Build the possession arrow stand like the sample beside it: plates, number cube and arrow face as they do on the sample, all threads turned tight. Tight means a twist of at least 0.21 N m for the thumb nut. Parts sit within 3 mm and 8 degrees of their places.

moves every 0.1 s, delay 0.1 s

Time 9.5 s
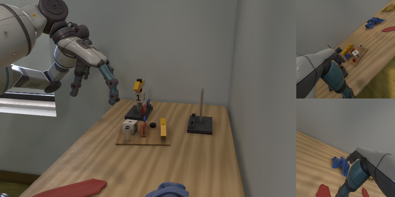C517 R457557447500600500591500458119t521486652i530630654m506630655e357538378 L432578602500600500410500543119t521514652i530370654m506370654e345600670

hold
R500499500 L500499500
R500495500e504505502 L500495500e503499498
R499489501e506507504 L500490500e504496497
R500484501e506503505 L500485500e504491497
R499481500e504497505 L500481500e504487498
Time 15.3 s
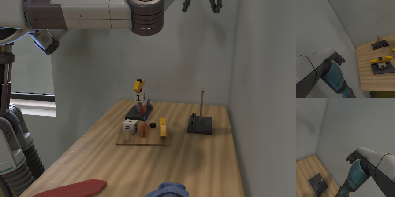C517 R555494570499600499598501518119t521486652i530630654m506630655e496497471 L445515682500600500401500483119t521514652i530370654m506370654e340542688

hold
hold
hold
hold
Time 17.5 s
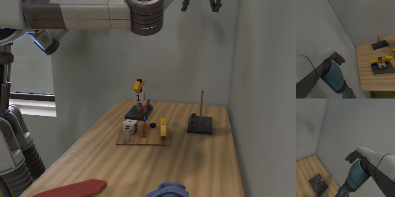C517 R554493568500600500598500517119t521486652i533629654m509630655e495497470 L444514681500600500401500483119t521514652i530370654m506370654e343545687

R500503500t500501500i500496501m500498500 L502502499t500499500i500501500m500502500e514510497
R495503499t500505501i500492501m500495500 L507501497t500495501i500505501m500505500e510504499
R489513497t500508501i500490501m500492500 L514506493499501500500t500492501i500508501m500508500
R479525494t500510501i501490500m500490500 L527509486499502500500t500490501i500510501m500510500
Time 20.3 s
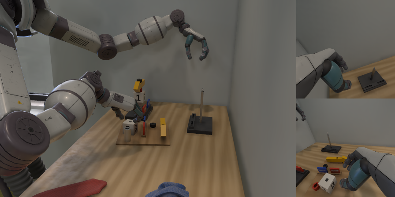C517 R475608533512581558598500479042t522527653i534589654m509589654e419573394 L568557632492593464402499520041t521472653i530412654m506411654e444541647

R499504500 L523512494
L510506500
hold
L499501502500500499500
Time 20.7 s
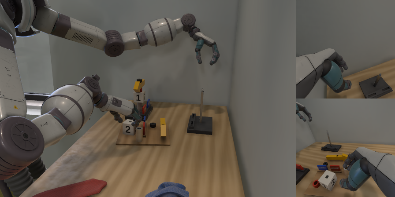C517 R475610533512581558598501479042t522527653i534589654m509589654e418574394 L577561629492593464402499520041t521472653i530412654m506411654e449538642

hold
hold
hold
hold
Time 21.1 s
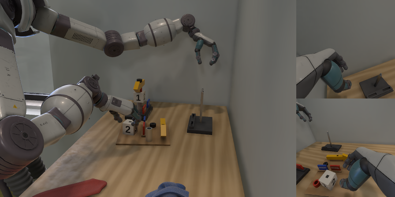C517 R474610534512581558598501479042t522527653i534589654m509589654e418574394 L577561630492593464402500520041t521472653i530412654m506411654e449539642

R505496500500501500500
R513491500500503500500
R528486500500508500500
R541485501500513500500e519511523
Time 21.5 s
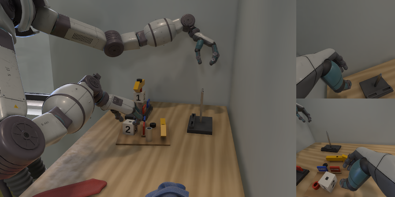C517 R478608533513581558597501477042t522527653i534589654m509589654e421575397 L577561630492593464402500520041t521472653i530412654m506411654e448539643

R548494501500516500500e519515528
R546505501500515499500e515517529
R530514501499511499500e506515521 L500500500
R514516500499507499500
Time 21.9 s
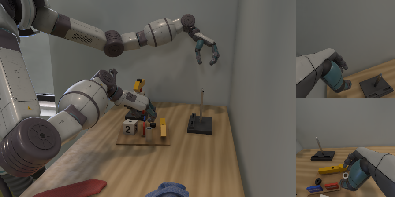C517 R497607534525580554591501458042t522527653i534589654m509589654e427580407 L577561630492593464402500520041t521472653i530412654m506411654e449539643

R503510500
hold
hold
hold
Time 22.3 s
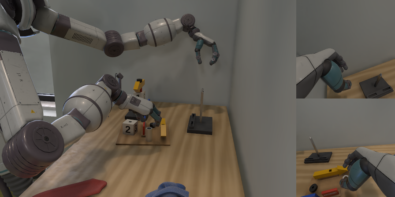C517 R498610534527581552589500454042t522527653i534589654m509589654e426582408 L577561630492593464402500520041t521472653i530412654m506411654e448539643

hold
hold
R500505500
R500510500
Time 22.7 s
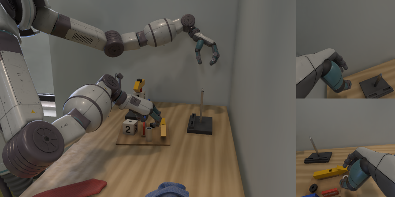C517 R498610534527581552589500454042t522527653i534589654m509589654e425582408 L577561630492593464402500520041t521472653i530412654m506411654e449539643

R499518499
R500523499e493503499
R500526500e494503499
R500522500
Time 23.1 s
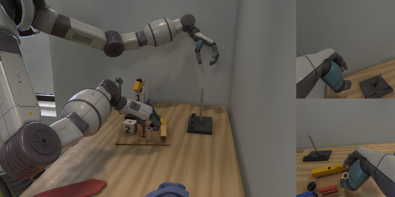C517 R498618534527581552589500454042t522527653i534589654m509589654e423583408 L577561630492593464402500520041t521472653i530412654m506411654e448539643

R499516500
R500508500
R500503500
hold
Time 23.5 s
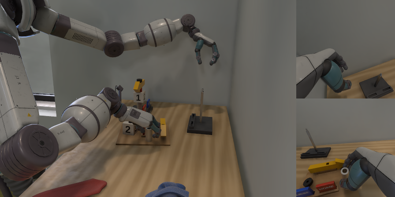C517 R498624534527581552589500454042t522527653i534589654m509589654e422585409 L577561630492593464402500520041t521472653i530412654m506411654e449539643

hold
Rt500504500i500498500m500497500
Rt500507500i500494500m500493500
Rt500510500i500491500m500490500
Rt500511500i500489500m500489500
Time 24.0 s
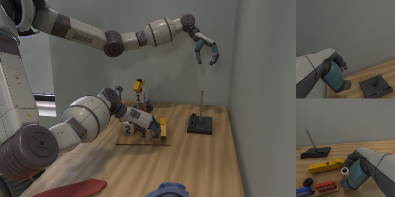C517 R498624534527581552589500454036t522530653i534587654m509586654e421585409 L577561630492593464402500520041t521472653i530412654m506411654e449539643

Rt500500499i500501500m500501500
Rt500503499i500501500m500500499
R500501500t500507497i499500499m500498498
Rt500508498i499497499
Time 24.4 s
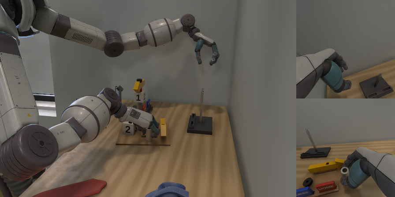C517 R498624534527581552589500454026t522536653i534582654m509582654e421585409 L577561630492593464402500520041t521472653i530412654m506411654e448539643

R500499500t500507498i500496499m500496499
R500497500
R501492500t501506499m499496499
R501486500
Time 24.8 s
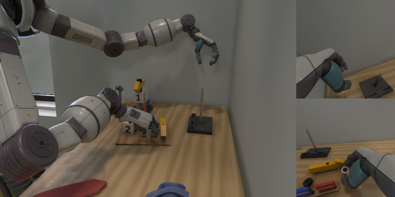C517 R498623534527581552589500454023t521537652i534581654m509581654e422584409 L577561630492593464402500520041t521472653i530412654m506411654e449539643

R502471501e510494499
R503451503e519490501
R509437507e527489507
R515436511e533491515
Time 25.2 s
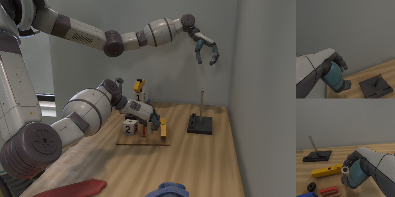C517 R499612534528581552589500454023t521537652i534581654m509580654e425582409 L577561630492593464402500520041t521472653i530412654m506411654e449539643

R523440516e539492524
R530444522e542492531
R537449527e544491538
R542456530e543489541
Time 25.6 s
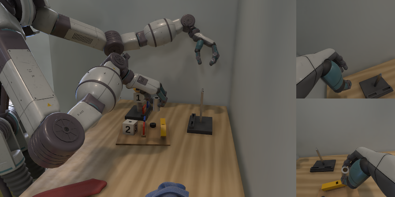C517 R508587540527581552589500454022t522537652i534581654m509580654e440579418 L577561630492593464402500520041t521472653i530412654m506411654e448539643

R546464532e541488543
R549469534e538487544
R551475536e535485544
R553481537e531485544
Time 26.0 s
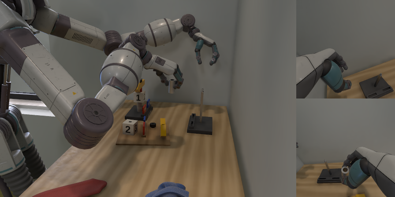C517 R528570555527581552589500454022t522537652i534581654m509580654e461572440 L577561630492593464402500520041t521472653i530412654m506411654e449539643

R554487538e528484544
R555492538e525484544
R553499536e520486542
R549505534e516488539
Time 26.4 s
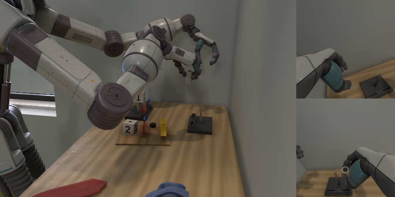C517 R548566569526581552589501454022t522537652i534581654m509580654e469567454 L577561630492593464402500520041t521472653i530412654m506411654e448539643

R538511527e510492530
R524514516
R511513507
R504510501
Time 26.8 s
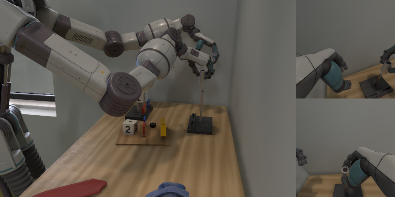C517 R564570581526581552589501454022t522537652i534581654m509580654e474563468 L577561630492593464402500520041t521472653i530412654m506411654e449539643

R500508499
R500507499
hold
R500502500
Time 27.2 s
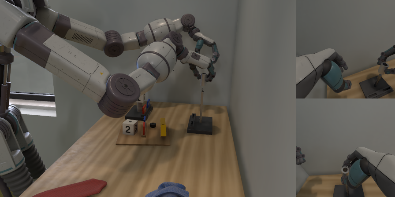C517 R565573581527581552589500454022t522537652i534581654m509580654e473564468 L577561630492593464402500520041t521472653i530412654m506411654e449539643

hold
hold
hold
R499501501498500501500
R499503502496501501500
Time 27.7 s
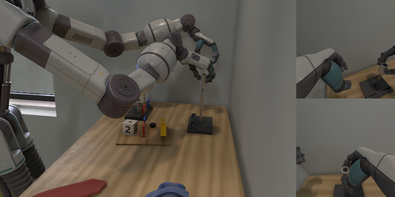C517 R564573581527581552589500454022t522537652i534581654m509580654e473564468 L577561630492593464402500520041t521472653i530412654m506411654e449539643

R498507503495501501500
R498512502495501501500
R499515501
R500517500
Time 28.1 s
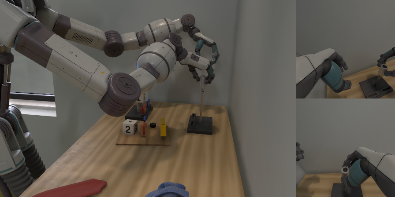C517 R564577582526585546588498453022t522537652i534581654m509580654e474564471 L577561630492593464402500520041t521472653i530412654m506411654e449539643

R500521500e496505498
R500525500
R500530499
R499536500
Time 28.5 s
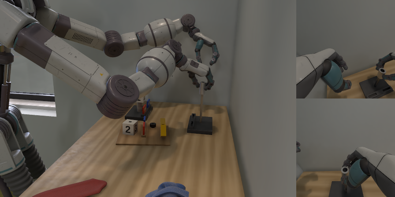C517 R564586582526585546588498453022t522537653i534581654m508580654e471567470 L577561630492593464402500520041t521472653i530412654m506411654e449539643

R499538500e491512500
R500537500e492510500
R500537500t501507499i499496499m501496499e491510501
R500538500e491512503
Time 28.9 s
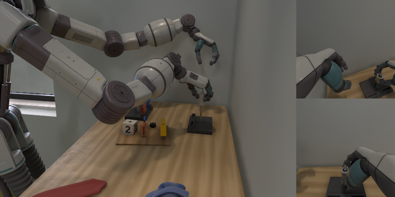C517 R564599582526585546588498453022t522538653i534581654m508580654e468571470 L577561630492593464402500520041t521472653i530412654m506411654e448539643

R500537500e491511503
R499537500e491510503
R500530501e493508504
R500523501e495506504
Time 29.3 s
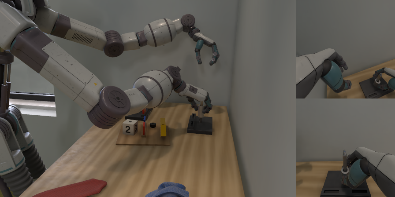C517 R564616582526585546588498453022t522537653i534581654m510580654e464576471 L577561630492593464402500520041t521472653i530412654m506411654e448539643

R499515500
R500507500
hold
hold
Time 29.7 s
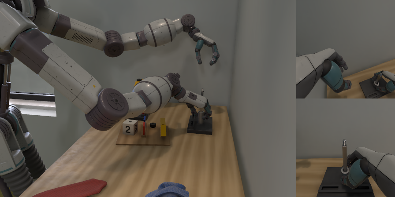C517 R564621582526585546588498453022t522537653i534581654m510580654e463577472 L577561630492593464402500520041t521472653i530412654m506411654e449539643

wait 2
Rt500505498i499497499m500497499
Rt500502500i500499500m500499500
Rt500499500i500501500m500501500
hold
Rt500499500i500501500m500501500
R500499500t500499500i500501500m500501500
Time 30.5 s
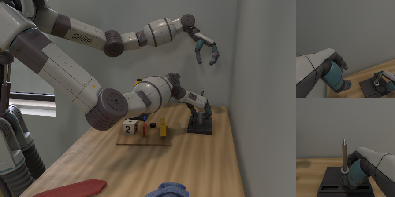C517 R564622582526585546588498453025t522536653i534583654m510581654e463577472 L577561630492593464402500520041t521472653i530412654m506411654e448539643

R498494497t500497500i500503500m500503500
R496486493t500492500i500508500m500508500
R491472485t500492500
R484462479499499501500e503494472
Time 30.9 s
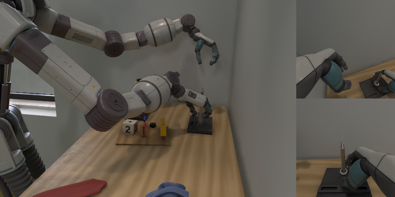C517 R562618580526585546588498453036t522531653i534588654m510586654e463577470 L577561630492593464402500520041t521472653i530412654m506411654e449539643

R468466481496496503500i500501500e502493469
R451477488492492505500i500499500e500495473
R440489496488489506500e499497480
R437495500485487507500e502496487
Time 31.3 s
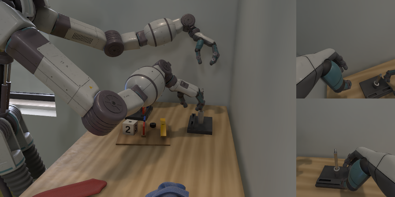C517 R544605573519590540592498461042t522527653i534590654m510589654e463575456 L577561630492593464402500520041t521472653i530412654m506411654e449539642

R436499502483485507500e504495493
R436501503482484507500e505494499
R436503503481485507500e505495504
R437505503482486506500e504497508
